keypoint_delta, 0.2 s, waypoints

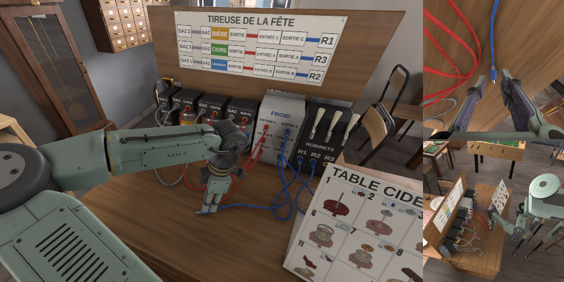R -8 501 322, -19 98 -4, 16 -1 -99, 30. Base. Camera 563, 0 63 78, 100 0 0

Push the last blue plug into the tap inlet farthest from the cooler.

R490506500 B500500500
